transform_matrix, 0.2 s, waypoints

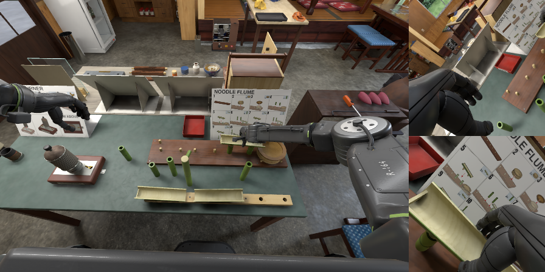R 602 -175 113, -1 -2 -100, 100 1 -1, 49, tips 13 11 105, 17 71 105, 3 72 105, -11 73 102, -23 68 92. L 424 369 430, 0 0 -100, -94 34 0, 34, tips 12 -16 105, 18 -63 105, 3 -62 105, -11 -63 102, -23 -65 92. Base. Camera 128 4 769, 60 2 -80, 3 -100 0
right matrix: -0.005 1.000 -0.009 0.602 1.000 0.005 -0.017 -0.175 -0.017 -0.009 -1.000 0.113; gripper: 0.049; thumb: 0.013 0.011 0.105; index: 0.017 0.071 0.105; middle: 0.003 0.072 0.105; ring: -0.011 0.073 0.102; little: -0.023 0.068 0.092
left matrix: -0.343 -0.939 0.002 0.424 -0.939 0.343 0.002 0.369 -0.003 -0.001 -1.000 0.430; gripper: 0.034; thumb: 0.012 -0.016 0.105; index: 0.018 -0.063 0.105; middle: 0.003 -0.062 0.105; ring: -0.011 -0.063 0.102; little: -0.023 -0.065 0.092
base: 0.000 0.000 0.000

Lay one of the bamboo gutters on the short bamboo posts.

right gripper: 0.034; thumb: 0.014 0.034 0.101; index: 0.018 0.058 0.104; middle: 0.003 0.064 0.104; ring: -0.010 0.069 0.102
left index: 0.018 -0.064 0.106; middle: 0.003 -0.062 0.106; little: -0.023 -0.064 0.092
